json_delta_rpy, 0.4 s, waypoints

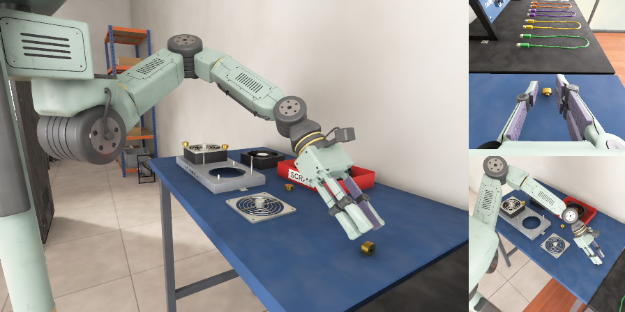R 515 -415 55, -21 -76 -61, -97 26 1, 32. Base. Camera 95 -542 255, 68 70 -24, 72 -69 1

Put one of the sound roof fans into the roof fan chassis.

{"arm": {"position": {"x": -2.4, "y": -11.0, "z": 5.3}, "rotation": {"roll": 28.9, "pitch": -7.3, "yaw": -1.9}}, "base": {"forward": -0.1, "left": 0.2, "turn_left": 0.0}}
